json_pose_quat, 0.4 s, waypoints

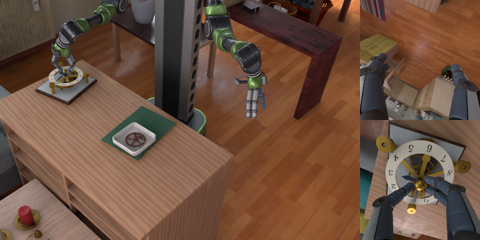R 536 -284 901, -1 0 -100, -33 95 1, 21, tips 0 -20 144, 12 18 146, -12 17 145. L 531 686 1057, 33 34 -88, -94 6 -33, 126, tips 0 75 145, 12 -74 147, -12 -74 147. Base. Camera 1762 930 2073, -67 -32 -67, -46 89 4
{"right": {"position": [0.536, -0.284, 0.901], "rotation": [0.003, 0.165, -0.986, -0.002], "gripper": 0.021, "thumb": [0.000, -0.020, 0.144], "index": [0.012, 0.018, 0.146], "middle": [-0.012, 0.017, 0.145]}, "left": {"position": [0.531, 0.686, 1.057], "rotation": [0.247, -0.685, 0.686, 0.004], "gripper": 0.126, "thumb": [0.000, 0.075, 0.145], "index": [0.012, -0.074, 0.147], "middle": [-0.012, -0.074, 0.147]}, "base": [0.000, 0.000, 0.000]}

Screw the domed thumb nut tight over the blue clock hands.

{"right": {"position": [0.538, -0.284, 0.900], "rotation": [0.002, 0.574, -0.819, 0.001], "gripper": 0.014, "thumb": [0.000, -0.017, 0.145], "index": [0.012, 0.014, 0.147], "middle": [-0.012, 0.014, 0.146]}, "left": {"position": [0.532, 0.685, 1.057], "rotation": [0.248, -0.684, 0.686, 0.004]}}
